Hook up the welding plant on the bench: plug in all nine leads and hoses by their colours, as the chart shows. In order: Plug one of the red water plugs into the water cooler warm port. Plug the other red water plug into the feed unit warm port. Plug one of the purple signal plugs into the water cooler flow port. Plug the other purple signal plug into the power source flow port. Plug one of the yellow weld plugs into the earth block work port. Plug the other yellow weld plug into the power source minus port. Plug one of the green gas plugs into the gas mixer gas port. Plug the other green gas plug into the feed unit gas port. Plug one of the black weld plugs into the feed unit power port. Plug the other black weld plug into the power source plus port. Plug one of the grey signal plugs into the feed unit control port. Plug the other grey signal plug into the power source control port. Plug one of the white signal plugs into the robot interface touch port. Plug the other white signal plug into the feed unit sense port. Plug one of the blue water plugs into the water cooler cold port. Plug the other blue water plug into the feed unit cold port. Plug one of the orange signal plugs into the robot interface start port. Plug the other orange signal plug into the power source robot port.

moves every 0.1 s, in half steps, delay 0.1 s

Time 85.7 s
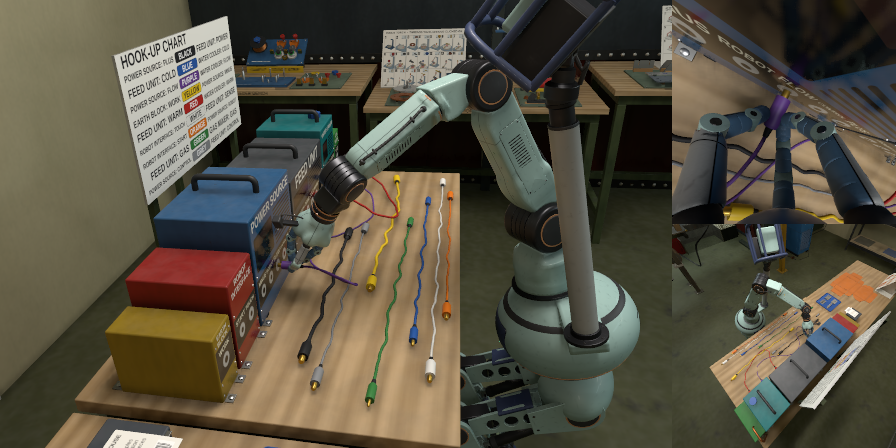C528 R474662518453586522519485597008t500474646i504501647m495502647e575572536

Rt500528486i465481466m536480465
R492500502
R488500503
R483500503
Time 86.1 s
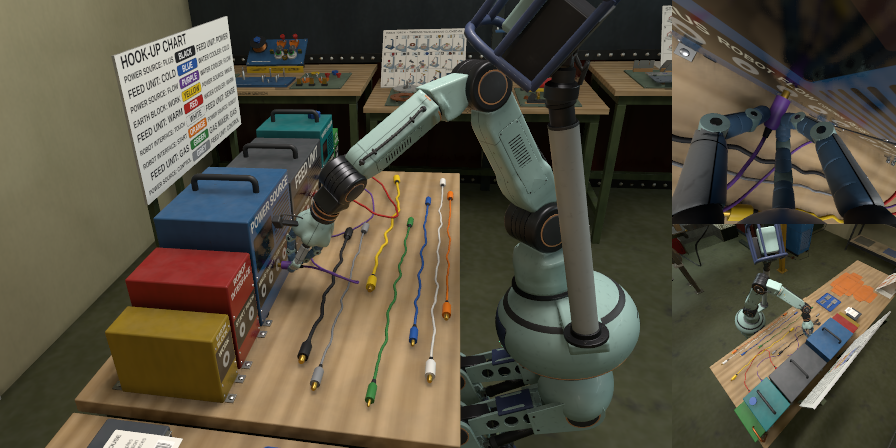C528 R473662518453586522519485597008t500474646i504501647m494502647e574572536

R483500503
R481500504
R480500505
R483502503m537481464
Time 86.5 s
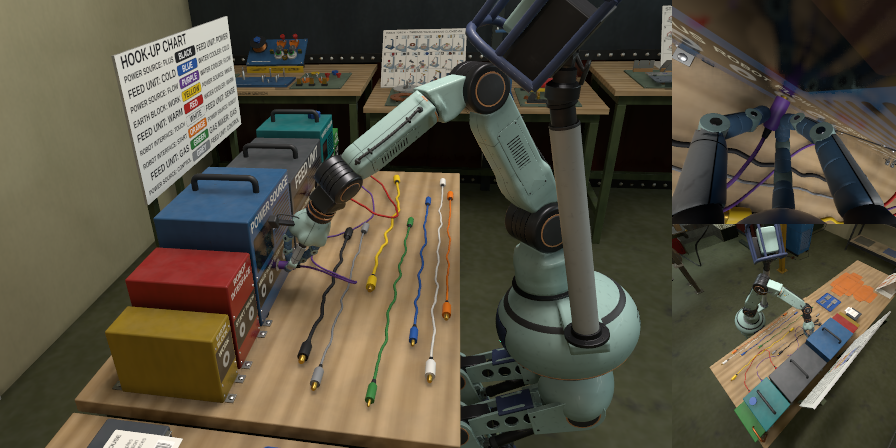C528 R471662518454586522519485597008t500474646i503501646m494502648e572573535

R488500503501500502500
Rt500527486
hold
R489500502
